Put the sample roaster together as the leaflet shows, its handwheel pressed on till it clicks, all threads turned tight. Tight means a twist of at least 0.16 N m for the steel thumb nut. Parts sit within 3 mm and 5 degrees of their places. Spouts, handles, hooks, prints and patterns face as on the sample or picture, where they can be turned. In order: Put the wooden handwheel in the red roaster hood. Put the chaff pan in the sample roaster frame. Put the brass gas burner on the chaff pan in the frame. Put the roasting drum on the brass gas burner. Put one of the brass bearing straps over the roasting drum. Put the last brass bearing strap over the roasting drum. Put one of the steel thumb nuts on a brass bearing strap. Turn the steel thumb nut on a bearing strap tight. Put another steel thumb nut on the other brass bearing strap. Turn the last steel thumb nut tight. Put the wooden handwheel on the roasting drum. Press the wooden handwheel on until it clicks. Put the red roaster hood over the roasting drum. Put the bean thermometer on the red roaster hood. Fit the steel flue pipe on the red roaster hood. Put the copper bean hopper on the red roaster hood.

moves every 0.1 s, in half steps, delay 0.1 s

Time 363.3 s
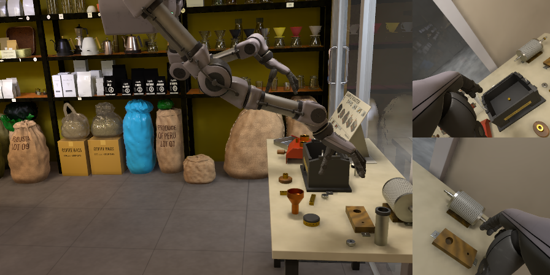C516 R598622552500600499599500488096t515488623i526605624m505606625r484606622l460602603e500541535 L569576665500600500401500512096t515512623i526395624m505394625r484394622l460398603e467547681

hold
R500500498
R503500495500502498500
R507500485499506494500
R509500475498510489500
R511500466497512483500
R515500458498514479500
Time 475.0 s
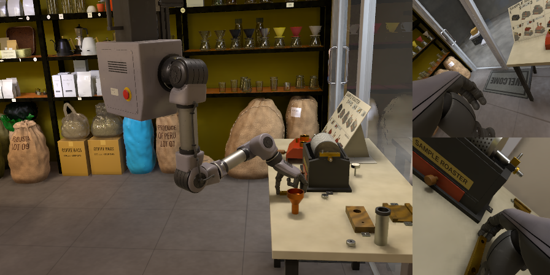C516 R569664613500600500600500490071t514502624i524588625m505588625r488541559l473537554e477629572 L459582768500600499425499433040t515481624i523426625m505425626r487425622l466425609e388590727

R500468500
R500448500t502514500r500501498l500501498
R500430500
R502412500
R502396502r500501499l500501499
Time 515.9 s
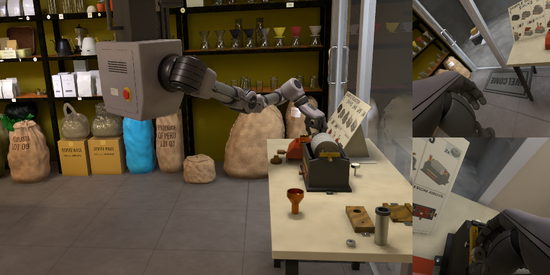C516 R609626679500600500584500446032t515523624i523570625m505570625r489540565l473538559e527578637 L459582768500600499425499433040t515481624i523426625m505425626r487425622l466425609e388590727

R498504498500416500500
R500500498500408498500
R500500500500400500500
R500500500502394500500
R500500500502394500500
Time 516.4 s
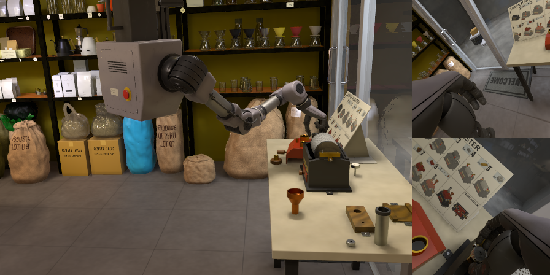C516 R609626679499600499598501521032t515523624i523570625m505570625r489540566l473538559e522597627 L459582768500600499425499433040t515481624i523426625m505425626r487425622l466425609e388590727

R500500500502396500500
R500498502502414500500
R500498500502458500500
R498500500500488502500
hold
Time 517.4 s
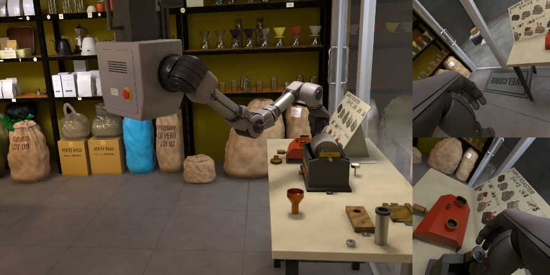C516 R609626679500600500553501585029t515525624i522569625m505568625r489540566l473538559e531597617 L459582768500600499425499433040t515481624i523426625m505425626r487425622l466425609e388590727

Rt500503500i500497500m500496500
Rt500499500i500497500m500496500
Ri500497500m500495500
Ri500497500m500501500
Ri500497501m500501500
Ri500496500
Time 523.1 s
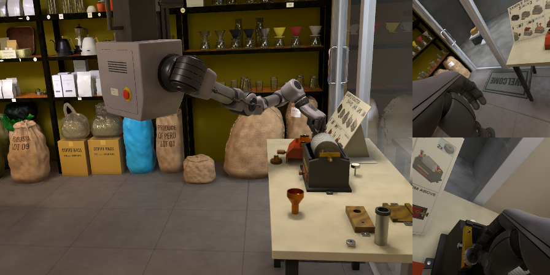C516 R610626675501600496583497445000t511545619i521552624m505552624r488543556l472540551e527580636 L459582767500600499425499433040t515481624i523426625m505425626r487425622l466425609e388590727

R497498524507496504500t505492500i500504499m500509501r500499505l500499504
R499498526t503477504i501515501m500520504r500498508l501498508
R497496524t503473505i502517502m500521504r500499505l501498506
Rt505470507i502518502m500517502r500499505l500499504
Rt507469507i501507500m500510499r500499503
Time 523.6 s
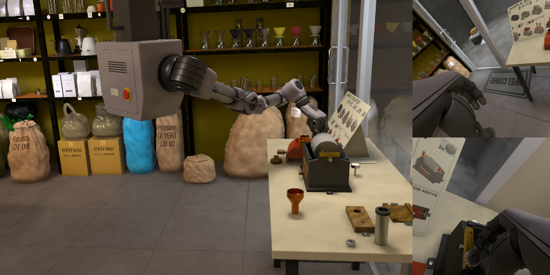C516 R610626676500600498584499446012t507541617i522567625m505570627r489541563l473538558e528579636 L459582767500600499425499434040t515481624i523426625m505425626r487425622l466425609e388590727

Rt510469508i500501500r500499503l500500501
Rt513474506i500498500m500499499
Rt511491502m500496500
Rt501508500m500495500
Rt497512499m500496500
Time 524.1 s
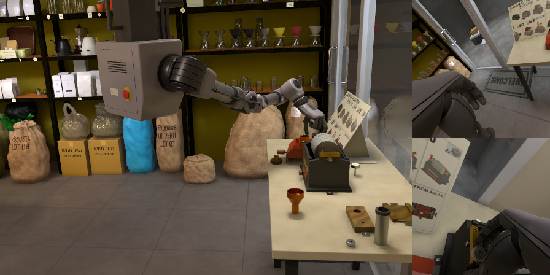C516 R609626679500600499584500446047t520510625i523571625m505574626r489540566l473538559e527578637 L458582768500600499425499433040t515481624i523426625m505425626r487425622l466425609e387590727

hold
Rt498505500
R500500500502490500500t499503500m500499499
R502500502502458500500
R500502502502430500500m500499500
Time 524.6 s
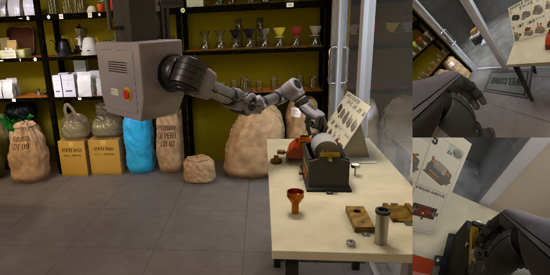C516 R609626679500600500588500452033t515522624i523571625m505571625r489540566l473538559e527580637 L459582768500600499425499433040t515481624i523426625m505425626r487425622l466425609e388590727

R498502500500412500500
R500500500500402500500
R500500502500398500500
R500500500502394498500
R498500500502396500500
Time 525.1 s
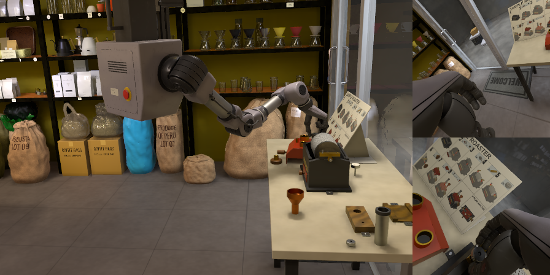C516 R609626679499600500593501537032t515523624i523570625m505570625r489540566l473538559e523597626 L459582768500600499425499433040t515481624i523426625m505425626r487425622l466425609e388590727

R498500500502398500500
R500498502502428500500m500501500
R502498500502468500500
hold
hold
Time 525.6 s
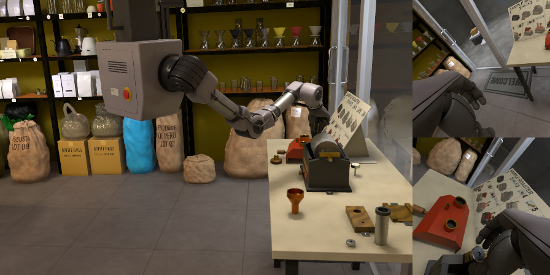C516 R609626679500600501553499585032t515523624i523570625m505570625r489540566l473538559e531598617 L459582768500600499425499433040t515481624i523426625m505425626r487425622l466425609e388590727

R500500500i500499500m500499500
Rt500503500i500496500m500496500
Rt500504500i500495500m500495500
Rt500504500i500495500m500495500
Rt500504500i500495500m500495500
Rt500499500i500495500m500495500
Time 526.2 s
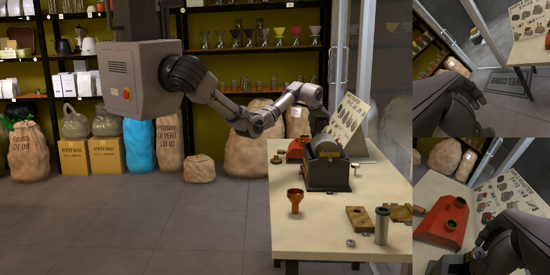C516 R609626679500600501554500584025t515526624i522566625m505566625r489540566l473538559e531597617 L459582768500600499425499433040t515481624i523426625m505425626r487425622l466425609e388590727

Ri499495500m500495500
Ri500499500m500495500
Rt501510498i500495498m500496498r500500499
Rt502523494i499489496m500491495r500500497l500500498
Rt503529490i499486495m500488493
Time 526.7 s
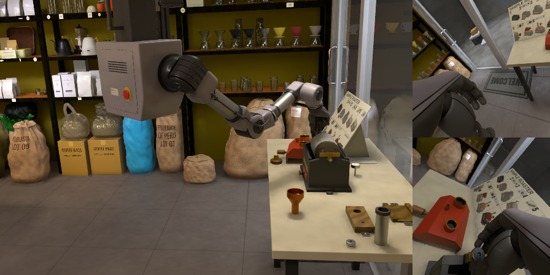C516 R609626679500600501554500584019t515527624i522562625m505560625r489540566l473538559e531597617 L459582768500600499425499433040t515481624i523426625m505425626r487425622l466425609e388590727

Rt502523493i499488496m500490495r500500497l500500497
Ri499487496m500489495r500500497
Rr500500497l500500498
Rt503523492r500500497l500500498
hold
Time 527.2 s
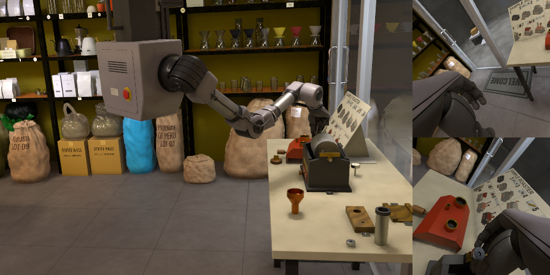C516 R609626679500600501554500584017t515528624i522561625m505560625r489540561l473538556e531597617 L459582768500600499425499433040t515481624i523426625m505425626r487425622l466425609e388590727

R500500500500516500500r500501497l500501498
R500500500500538500500
R500500500500550500500t503524492i499487495r500501498l500501498
R500500500498552500500t505527490i499485494m500486494r500501498l500501498
R502500498498552500500t508531488i499484494m500484493r500501499
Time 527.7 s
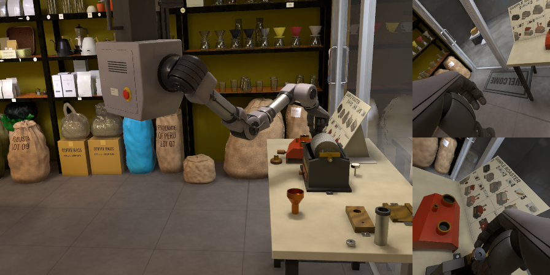C516 R609626680499600501575500567018t511528624i522561625m505561625r488541557l473539553e528599619 L459582768500600499425499433040t515481624i523426625m505425626r487425622l466425609e388590727

R502500498498552500500t510533487i499483494m500483492r500501499
R500500500500542500500i499483493r500501499l500501499
R498500502500530500500t512532487m500486493
R498500500500520500500t514533487r500501500
R498500500500518500500
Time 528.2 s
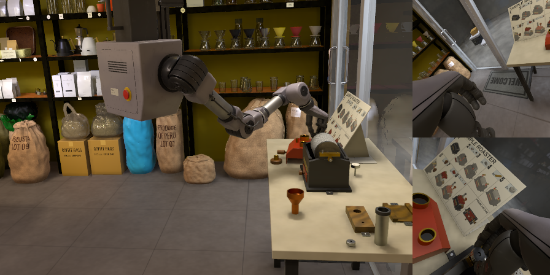C516 R609626679500600501594500535016t508529624i522560625m505560625r488543555l472540551e523599624 L459582768500600499425499433040t515481624i523426625m505425626r487425622l466425609e388590727

R500500500498518500500
R500500500498518502500
R500500498500514502500t513534486
hold
hold
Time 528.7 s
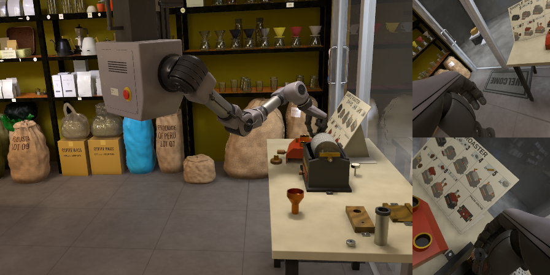C516 R609626679499600501597501522017t511528624i522560625m505561625r488543556l472540551e522597626 L459582768500600499425499433040t515481624i523426625m505425626r487425622l466425609e388590727

Rt510523492i499489496m500489495
R498498498t502506499i500497499m500497499
R498496498t499500500i500500499m500501500
R500496498t499499500i500500499
R500496500t500499500i500499500
Ri500499500m500500499
Rt500497500i500502500m500504500
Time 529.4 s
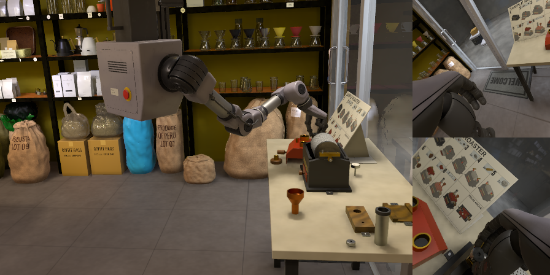C516 R609625679499600500598501522021t510526624i522563625m505562626r488543556l472540551e523597626 L459582768500600499425499433040t515481624i523426625m505425626r487425622l466425609e388590727

Rt502494500i501507500m500509500r500498504l500499503
Rt504494500i501510500m500509500r500499505l500499504
Rt504498500i501507500m500505500r500499505l500499504
Ri500502500r500499505l500499504
Rr500499505l500499504
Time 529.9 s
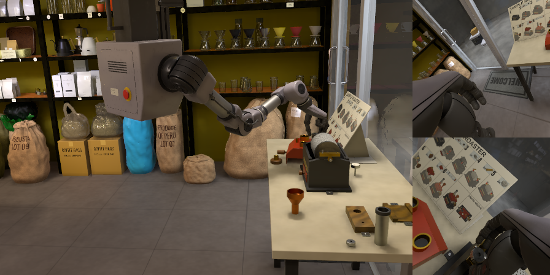C516 R609625679499600501598501522036t514521624i523572625m505572625r488542560l472539555e523597626 L459582768500600499425499433040t515481624i523426625m505425626r487425622l466425609e388590727

Rr500499504l500499504
hold
Rl500499501
hold
hold
R500482500
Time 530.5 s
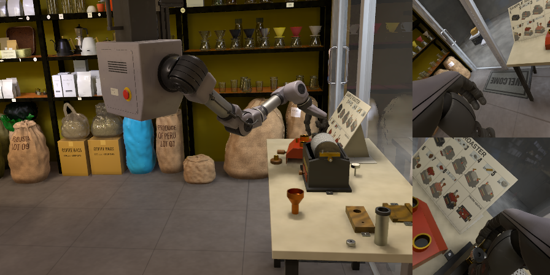C516 R609625679499600501598501522035t514522624i523571625m505571625r489540566l473537559e523597626 L459582768500600499425499433040t515481624i523426625m505425626r487425622l466425609e388590727

R500460500
R500440498
R501436488
R504456454500502500500
R510484416500504500500
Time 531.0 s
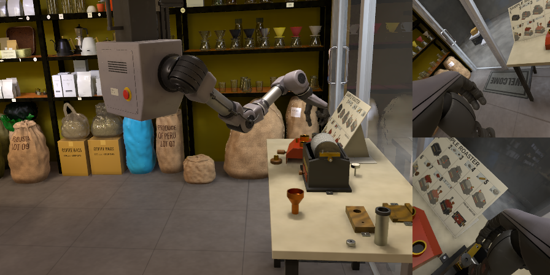C516 R609612677500600501598500521035t514522624i523571625m505571625r489540566l473537559e524594628 L459582768500600499425499433040t515481624i523426625m505425626r487425622l466425609e388590727

R510502396498504500500
R511500390500506500500
R510500396500506502500
R512500396500506502500
R510500394500508500500
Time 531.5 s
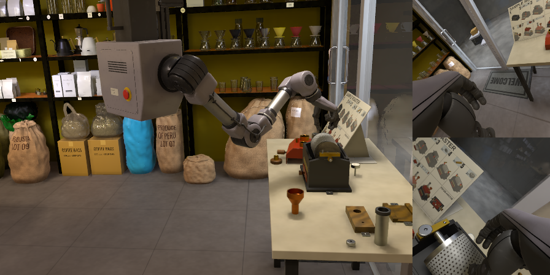C516 R612612649500600501599500517035t514522624i523571625m505571625r489540566l473537559e528604611 L459582768500600499425499433040t515481624i523426625m505425626r487425622l466425609e388590727

R511500392498510500500
R510502396498514502500
R511504400500520502500
R510514404500522500500
R509528410500522500500
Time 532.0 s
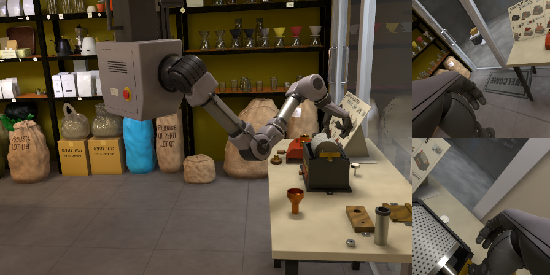C516 R615612621500600501600500503035t514522624i523571625m505571625r489540566l473537559e533610586 L459582768500600499425499433040t515481624i523426625m505425626r487425622l466425609e388590727

R506552424500520500500
R508570434498518500500
R505584440498516500500
R506586442500516500500
R505584446500514500500
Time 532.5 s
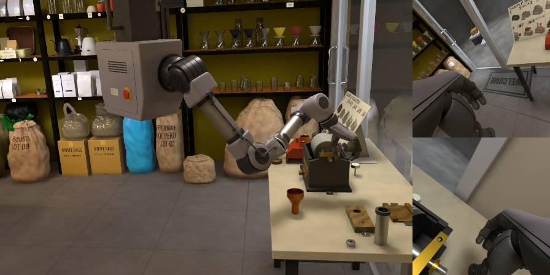C516 R617630601500600500599500486035t514522624i523571625m505571625r489540566l473537559e530613564 L459582768500600499425499433040t515481624i523426625m505425626r487425622l466425609e388590727

R505580448500514500500
R504562460500510498500
R501542474500508498500
R501522486
hold
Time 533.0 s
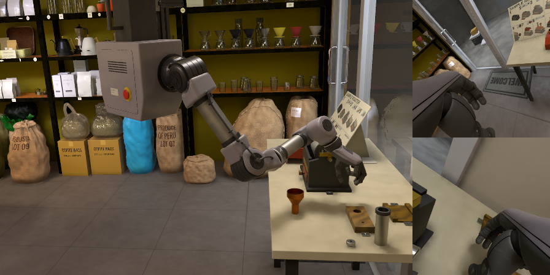C516 R618646590500600501597500476035t514522624i523571625m505571625r489540566l473537559e525614554 L459582768500600499425499433040t515481624i523426625m505425626r487425622l466425609e388590727

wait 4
R500500502
hold
hold
hold
B499501495
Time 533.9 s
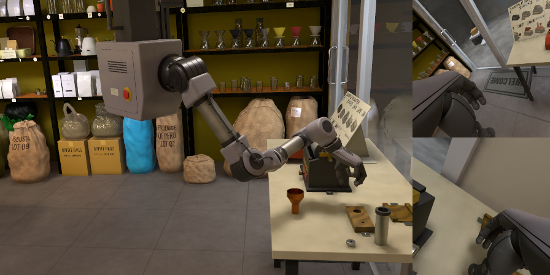C516 R618647590500600500597500476035t514522624i523571625m505571625r489540566l473537559e524614554 L459582768500600499425499433040t515481624i523426625m505425626r487425622l466425609e388590727

B497503482
R500500500 B495505464
B492507449
B491508442
B491508443
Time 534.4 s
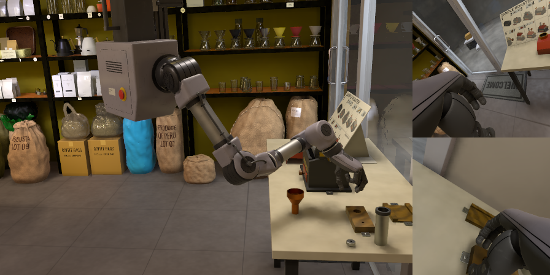C516 R612647573500600500594500466035t514522624i523571625m505571625r489540566l473537559e516614546 L471582765500600499419499441040t515481624i523426625m505425626r487425622l466425609e397590731

B493507453
B495504469
hold
hold
hold
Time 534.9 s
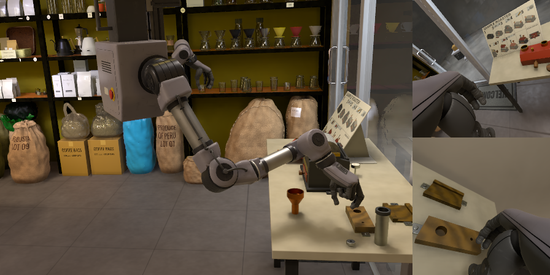C516 R600647547501600501588500453035t514522624i523571625m505571625r489540566l473537559e501614534 L489582758499600499411499454040t515481624i523426625m505425626r487425622l466425609e411591735

hold
hold
R498500498i500501500
R486502488500502500500t501498500i500503500m500503500
R471506473500504500500
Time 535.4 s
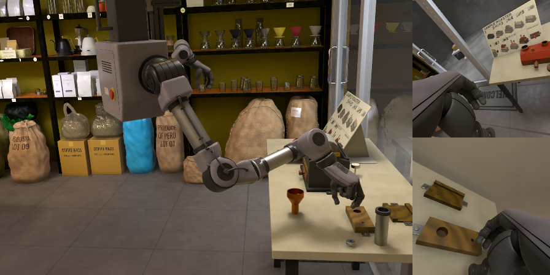C516 R601647548500600500588500453035t514522624i523571625m505571625r489540566l473537559e501614535 L489582758500600499412499453040t515481624i523426625m505425626r487425622l466425609e410590735

R458510453500508500500t500498500
R456510439500510500500i500501500
R468512429500510500500
R488512424500510502500
R510510426500512502500
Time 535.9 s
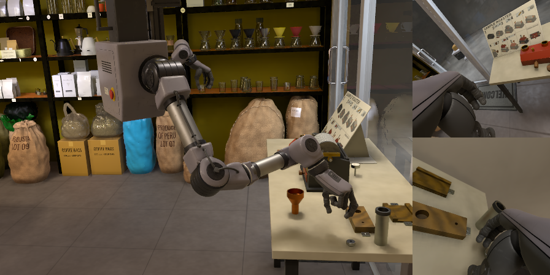C516 R591649534501600500585499447040t515520624i523574625m505574625r489540566l473537559e493608517 L489582758500600499412499453040t515481624i523426625m505425626r487425622l466425609e410590735

R524510429500510500500
R526508445500508500500
R519506465
R509502484
hold
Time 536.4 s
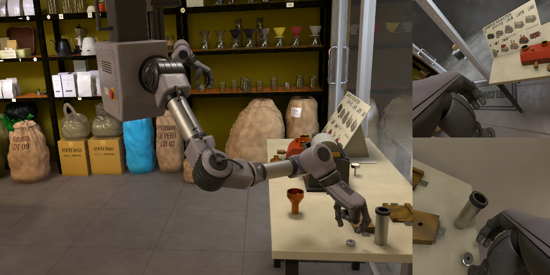C516 R596652518500600501580501440040t515520624i523574625m505574625r489540566l473537559e496601510 L489582758500600499412499453040t515481624i523426625m505425626r487425622l466425609e410590735

R500500500
hold
hold
hold
R500518500
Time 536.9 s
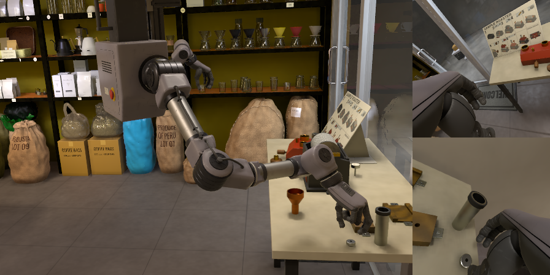C516 R596652518500600500580500440040t515520624i523574625m505574625r489540566l473537559e496601510 L489582758500600499412499453040t515481624i523426625m505425626r487425622l466425609e410590735

R500538500
R500546502
R500544500
R500536500
R500526500
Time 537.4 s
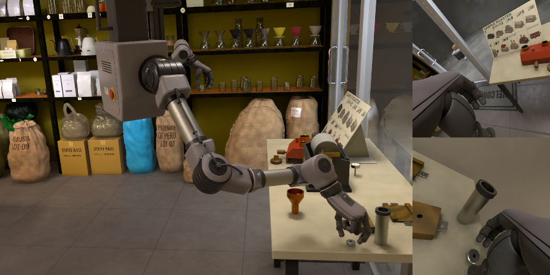C516 R596661518500600500580500440040t515520624i523574625m505574625r489540566l473537559e495606515 L489582758500600499412499453040t515481624i523426625m505425626r487425622l466425609e410590735

R500514500
hold
hold
Rt500502500i500498500m500498500
Rt500505500i500495500m500495500
Rm500495500
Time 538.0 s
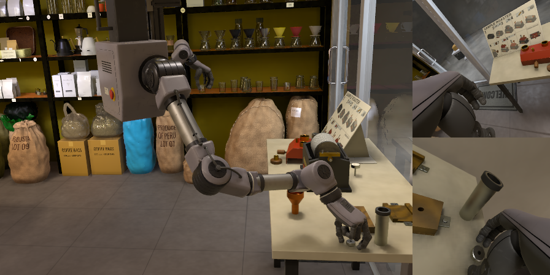C516 R596664518500600500580500440039t515520624i523574625m505574625r489540566l473537559e495608517 L489582758500600499412499453040t515481624i523426625m505425626r487425622l466425609e410590735

Rt500505500i500495500m500495500
Rt500504500i500495500m500495500
Rt500504500i500495500m500495500
Rt500504500i500495500m500495500
Rt500504500i500495500m500495500
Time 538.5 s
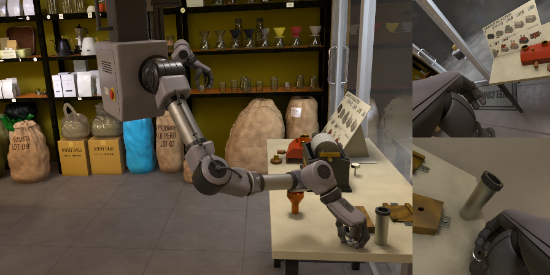C516 R596664518500600500580500440024t515527624i522566625m505566625r489540566l473537559e495608517 L489582758500600499412499453040t515481624i523426625m505425626r487425622l466425609e410590735

Rt500499500i500499500m500495500
Rt500499500m500494500
Rt501506499i500497499m500498499
Rt501514497i499493498m500497498r500500498l500500498
Rm500498498r500500497
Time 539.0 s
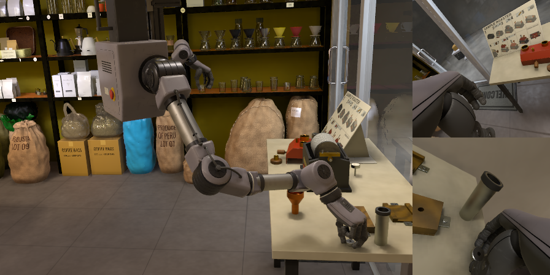C516 R596664518500600500580500440021t515526625i522564625m505560626r489540566l473537559e495608517 L489582758500600499412499453040t515481624i523426625m505425626r487425622l466425609e410590735

Rt501513497m500496498l500500497
Rt501513496i499493498m500495497r500500497
Rr500500497l500500498
Ri499492498m500494498l500500498
R500498500t502514496m500494498r500500497l500500498
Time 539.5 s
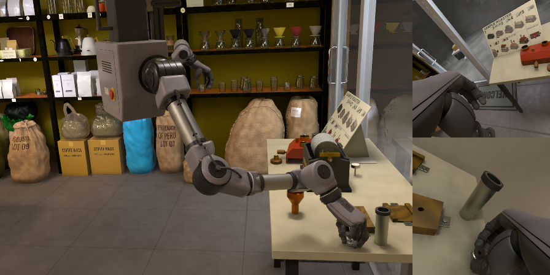C516 R596664518500600500580500440018t514529624i522563625m505561625r489540561l473537556e495608517 L489582758500600499412499453040t515481624i523426625m505425626r487425622l466425609e410590735

R500484500l500501498
R500466502r500501497l500501498
R502442508i499491497l500501498
R503426518500496500500t502515496r500501498l500501498
R503416538500488500500t502516496m500493497r500501499
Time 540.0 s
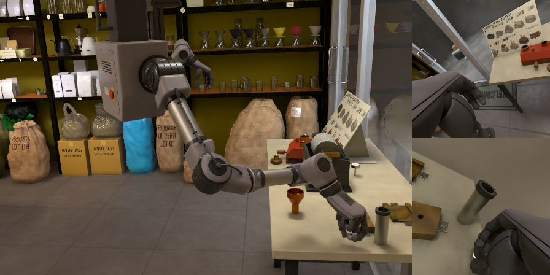C516 R596657519500600500580500440018t515529624i522563626m505561625r488541557l473538553e496605514 L489582758500600499412499453040t515481624i523426625m505425626r487425622l466425609e410590735

R504410558500482500500t502517495i499490497r500501499l500501499
R504408568500480502500r500501499l500501499
R504410572500480502500
R506412574500478500500
R507424578502474500500
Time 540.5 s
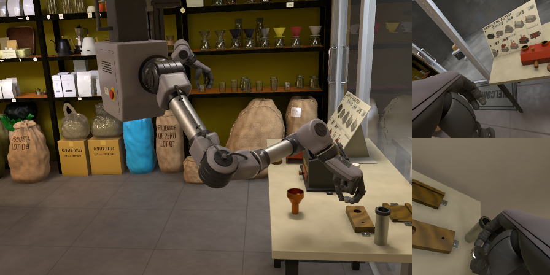C516 R597633534500600500588500453018t515529624i522563625m505561625r488543556l472540551e501599511 L489582758500600499412499453040t515481624i523426625m505425626r487425622l466425609e410590735

R505446586502468502500
R505462598500462502500
R505482606500456500500
R506494612500452500500
R508498614500450500500
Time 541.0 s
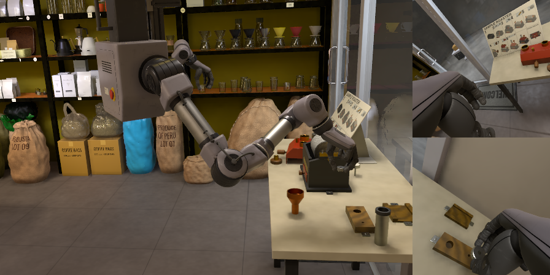C516 R599619558500600500599500484018t515529624i522563625m505561625r488543556l472540551e508607529 L489582758500600499412499453040t515481624i523426625m505425626r487425622l466425609e410591735

R508500614502452500500
R508500614502452500500
R506502614500452500500
R506502614500456500500
R506502612500460500500
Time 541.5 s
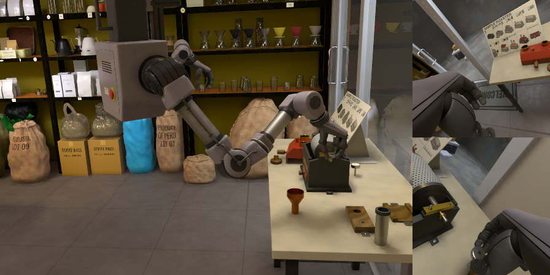C516 R600619590499600500595501530018t515529624i522563625m505561625r488543556l472540551e513613558 L489582758500600499412499453040t515481624i523426625m505425626r487425622l466425609e410591735

R506502610500462500500
R505504604502468500500
R505504584502476498500
R504502558500484498500
R501500528500492500500
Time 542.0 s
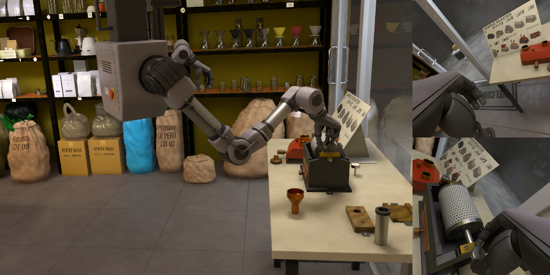C516 R602620618500600500581500559018t515529624i522563625m505561625r488543556l472540551e516609582 L489582758500600499412499453040t515481624i523426625m505425626r487425622l466425609e410591735

R500500508
hold
hold
hold
R502504498502500502500
R502510498502500506500
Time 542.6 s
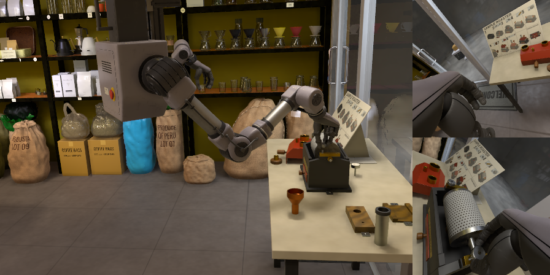C516 R602620622500600500579500561018t515529624i522563625m505561625r488543556l472540551e516608585 L489582758500600499412499453040t515481624i523426625m505425626r487425622l466425609e410590735

R500512498502500506500
R500510500
R500510500
R500512500
R500512500
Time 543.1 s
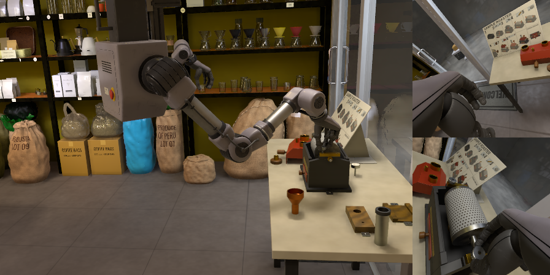C516 R602623622496600502579502562018t515529624i522563625m505561625r488543556l472540551e516608584 L489582758500600499412499453040t515481624i523426625m505425626r487425622l466425609e410590735

R500512500
R500508500
hold
hold
R500504498500508500500
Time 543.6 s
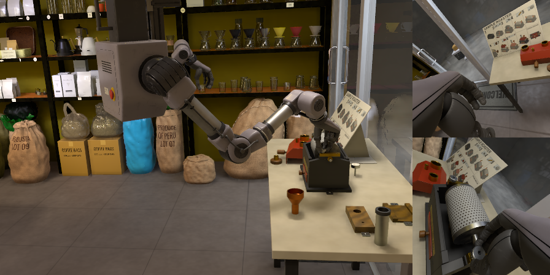C516 R602625622497600502579502562018t515529624i522563625m505561625r488543556l472540551e516609583 L489582758500600499412499453040t515481624i523426625m505425626r487425622l466425609e410590735

R500504498498542502500
R500504500496576502500
R500504500496596502500
R500504498494602502500
R500504500494600502500
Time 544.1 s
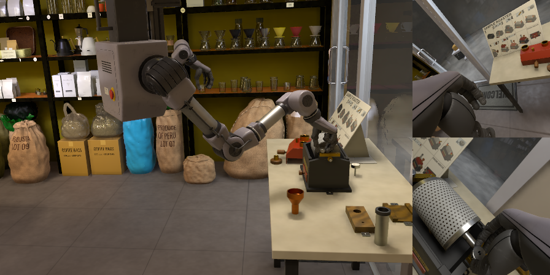C516 R602625622496600503600504509018t515529624i522562625m505560625r488543556l472540551e511610593 L489582758500600499412499453040t515481624i523426625m505425626r487425622l466425609e410590735

R500502500494598502500
R500502500496564500500
hold
hold
hold
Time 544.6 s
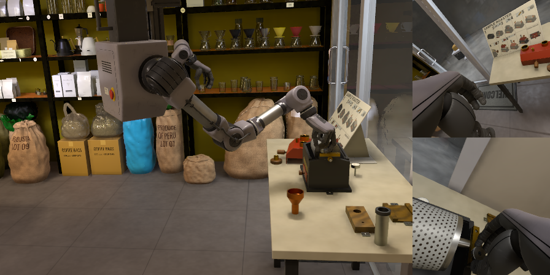C516 R602625622497600502588504453018t514528624i522562625m505560625r488543556l472540551e511604604 L489582758500600499412499453040t515481624i523426625m505425626r487425622l466425609e410591735

Rt503515496i499493498m500496499
Rt501506499i500497500m500498500
Rt500499500i500501500m500500499
Rm500501500
hold
Rt500500499i500501500m500501500
Rt500498500i500503500m500503500
Rt501494500i501508500m500509500r500499502l500499502
Rm500509500r500498506l500499504
Rt501497500r500497507l500499504
